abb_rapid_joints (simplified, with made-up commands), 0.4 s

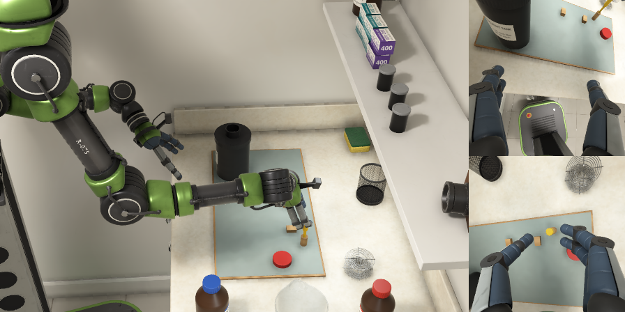R joints 7 12 79 48 -65 81, 648 -211 128, 42 0 -91, -29 -95 -14, 42, tips 0 -31 146, 12 29 147, -12 29 146. L joints -4 -29 114 61 -67 52, 384 80 142, 58 -27 -77, -23 -96 16, 126, tips 0 75 145, 12 -74 147, -12 -74 147. Torso joints 822. Base. Camera 104 -1242 1304, 25 72 -65, 95 -32 1
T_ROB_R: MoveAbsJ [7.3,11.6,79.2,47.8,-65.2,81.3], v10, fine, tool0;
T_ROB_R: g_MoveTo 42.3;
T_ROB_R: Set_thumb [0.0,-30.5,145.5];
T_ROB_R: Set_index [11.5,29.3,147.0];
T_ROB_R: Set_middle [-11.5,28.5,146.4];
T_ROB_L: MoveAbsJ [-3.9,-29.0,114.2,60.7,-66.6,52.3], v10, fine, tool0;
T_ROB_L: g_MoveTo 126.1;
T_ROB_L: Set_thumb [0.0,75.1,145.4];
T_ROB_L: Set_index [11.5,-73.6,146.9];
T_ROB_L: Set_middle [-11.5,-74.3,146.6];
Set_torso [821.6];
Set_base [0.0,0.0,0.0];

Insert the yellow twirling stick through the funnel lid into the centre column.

T_ROB_R: MoveAbsJ [6.5,21.0,68.2,42.5,-73.5,91.4], v150, fine, tool0;
T_ROB_R: g_MoveTo 28.1;
T_ROB_R: Set_thumb [0.0,-23.8,145.5];
T_ROB_R: Set_index [11.5,22.0,147.0];
T_ROB_R: Set_middle [-11.5,21.5,146.4];
T_ROB_L: Set_thumb [0.0,75.0,145.4];
T_ROB_L: Set_index [11.5,-74.5,146.9];
T_ROB_L: Set_middle [-11.5,-74.2,146.7];
